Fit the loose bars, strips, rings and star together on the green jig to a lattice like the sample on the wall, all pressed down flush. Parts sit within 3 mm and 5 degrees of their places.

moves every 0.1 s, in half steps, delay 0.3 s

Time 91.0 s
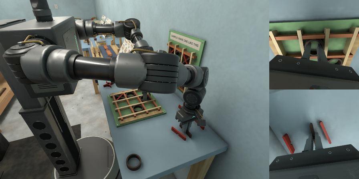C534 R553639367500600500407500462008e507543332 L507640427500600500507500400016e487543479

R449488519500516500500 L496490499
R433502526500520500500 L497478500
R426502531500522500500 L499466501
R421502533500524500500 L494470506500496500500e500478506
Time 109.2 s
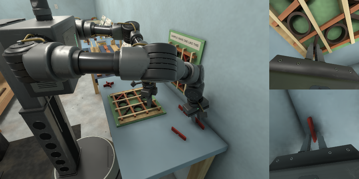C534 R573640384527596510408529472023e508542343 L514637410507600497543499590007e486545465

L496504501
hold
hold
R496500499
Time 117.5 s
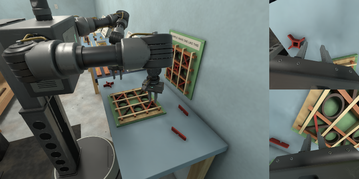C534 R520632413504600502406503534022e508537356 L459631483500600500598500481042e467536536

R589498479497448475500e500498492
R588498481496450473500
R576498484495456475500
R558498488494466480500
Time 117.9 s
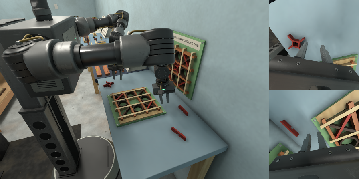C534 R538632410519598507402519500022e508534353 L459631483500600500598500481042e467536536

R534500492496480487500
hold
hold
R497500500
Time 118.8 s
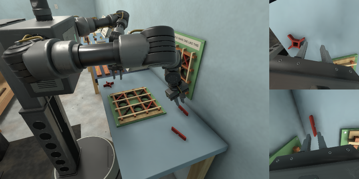C534 R556631406534593512413536465022e508533350 L459631483500600500598500481042e467536536

R496462499e500470511 L497462497e499462504
R496452499e501462510 L496452499e496454504
R497442500e500454508 L496442499e494446506
R497444500e500456508 L496444499e496448504
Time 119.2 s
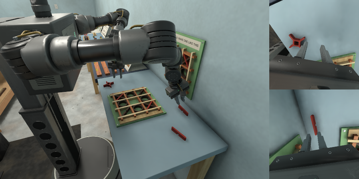C534 R556627406534593512413536466022e508530350 L459628483500600500598500481042e467533536

R496450499e501462510 L496450499e496452504
R496456499e501464510 L497456497e496456504
R497458500e500468511 L499460499e497460506
R497458500e501466513 L497458500e497460506
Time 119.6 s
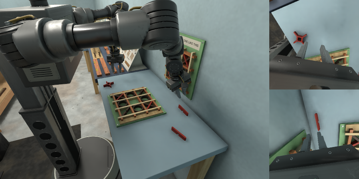C534 R556616406534593512413536465022e508519349 L459616483500600500598500481042e467522536

R497456500e501464510 L496456499e497458506
R496454499e501464510 L496456499e496456504
R496454499e501464510 L496456499e496456504
R496458499e501466513 L497458497e497458506
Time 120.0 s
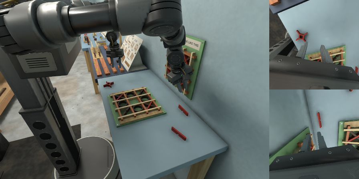C534 R556606406534593512413536466022e508510349 L460606483500600500598500481042e467513536

R497466500e503472514 L497466497e497466506
R497478500e501486513 L496478499
Re501498516
R496500499
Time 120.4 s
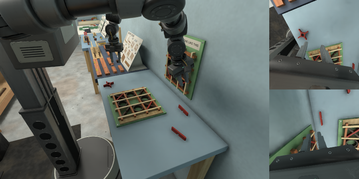C534 R556597406534593512413536466022e508500349 L460597483500600500598500481042e467503536

hold
hold
R496500499
R496508499
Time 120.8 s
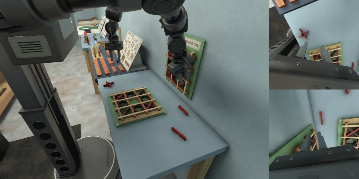C534 R556595406534593512413536465022e508497350 L459595483500600500598500481042e467500536

R496520499
R497540500
R497562500e504564516
R496582499e500584514
R496596499
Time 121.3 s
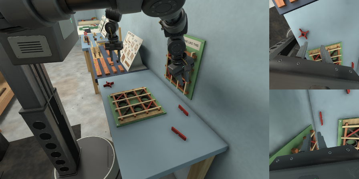C534 R556598406534593512413536466022e508498350 L459595483500600500598500481042e467500536

R496604499
R496600499501498499500
R496580499e487582521
R496556499e487564518
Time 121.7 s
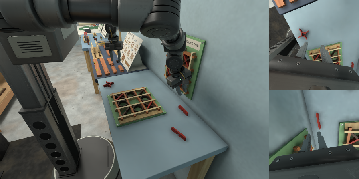C534 R556616406533594512413535466022e508512352 L460595483500600500598500481042e467500536

R496530499e490540515
hold
hold
hold
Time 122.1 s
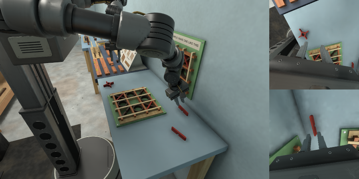C534 R556631406534593513413536465022e506526354 L459595483500600500598500481042e467500536

R500512500
R503526500
R504534501
R508530503
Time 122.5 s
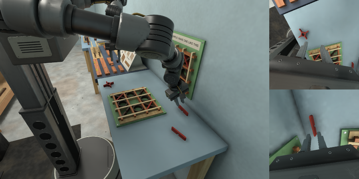C534 R556631407534593513414536465022e506528354 L459595483500600500598500481042e467500536

R507526501
R501520501
R500512500
R499506499500502500478
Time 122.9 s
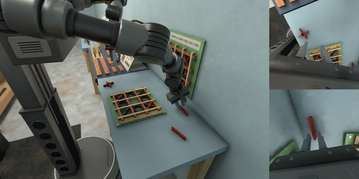C534 R559638407534593513413536465022e504533357 L459595483500600500598500481042e467500536

hold
R494502500
hold
hold
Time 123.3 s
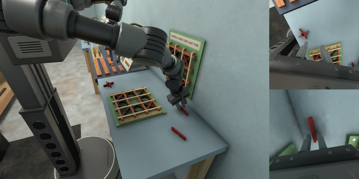C534 R560640407534593512413536466020e503536360 L459595483500600500598500481042e467500536

hold
R494498497
R490482496 L494506497
R483466494 L492512497
R475452497499498499500 L486522497
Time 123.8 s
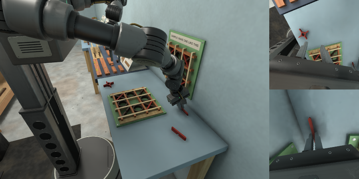C534 R560640408534593512413536466007e503536360 L459595483500600500598500481042e467500536

R463450500496494501500 L479532496
R448466521491486506500e506470520 L473544496
R428486543489478511500e501482550 L470552496
R410498563484470513500e495492569 L468554496
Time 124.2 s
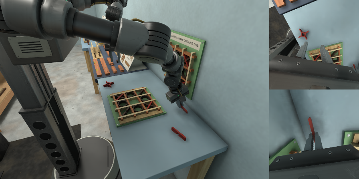C534 R557634407534593512414536465007e505531355 L458597483500600500598500481042e467503536

R401498570484466513500e492496581 L466554497
R393500571484462513500 L468554496
R392500570484462515500 L469554494
R395502570486462517500 L468554493
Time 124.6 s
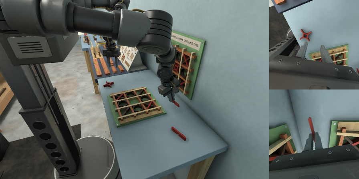C534 R543630415527596510418528450007e506525360 L453607482500600500598500481042e469514534

R396502571487462515500 L469554494
R393502571490462515500e468520582 L468554496501500501500
R396500569490464515500e464524575 L470552496
R415500556491470514500e466526562 L475542494
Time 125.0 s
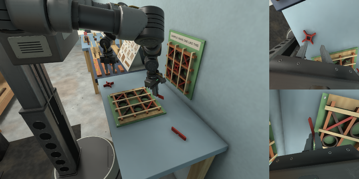C534 R522630429515599505433514427007e503524376 L447619481500600500598500481042e467526533

R439500541496478510500e473524544 L479530496
R467502518 L489514497
hold
R497502497500500500500
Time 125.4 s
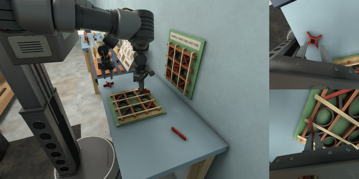C534 R501630444504600500453502412007e496527391 L442629480499600500598501481042e464537532

R497500497
hold
hold
R497506497 L499518499
